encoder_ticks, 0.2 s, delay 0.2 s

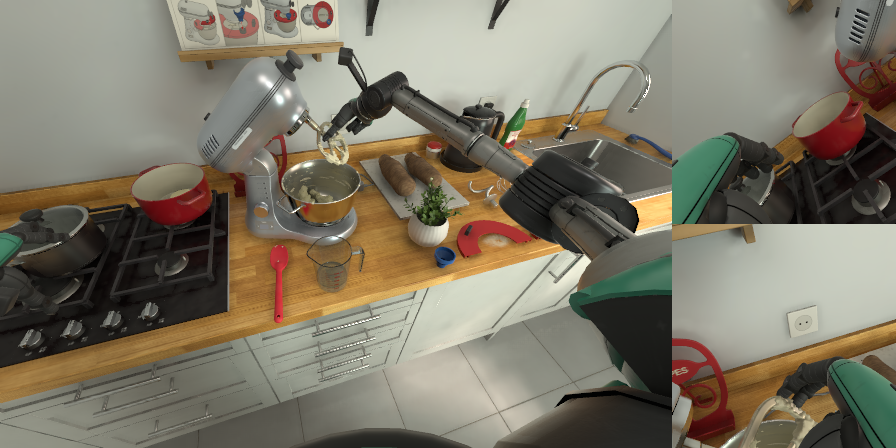R joints 68 40 -56 67 54 -50 76, 717 -257 1210, 38 57 -73, 80 -60 -6, 67, tips 14 7 125, 24 88 125, 6 90 125, -10 43 56, -22 42 51. L joints -8 50 9 128 34 -54 23, 479 304 1165, 43 -5 -90, -90 8 -43, 96, tips 15 12 123, 21 -106 124, 4 -106 125, -13 -107 122, -28 -104 102. Torso joints 449. Base. Head -21 43. Camera 77 -30 1513, 68 -25 -69, -35 -94 0
2821,2509,1414,2805,2666,1482,2907,67,14,7,125,24,88,125,6,90,125,-10,43,56,-22,42,51,1955,2612,2151,3508,2439,1439,2311,96,15,12,123,21,-106,124,4,-106,125,-13,-107,122,-28,-104,102,449,0,0,2048,1814,2542

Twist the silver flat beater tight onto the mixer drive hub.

2841,2480,1423,2740,2748,1454,2808,52,21,43,119,21,69,123,5,71,122,-10,43,55,-22,42,51,1954,2613,2153,3507,2442,1441,2310,96,15,12,123,21,-106,124,4,-106,125,-13,-107,122,-28,-104,102,449,0,0,2048,1815,2542
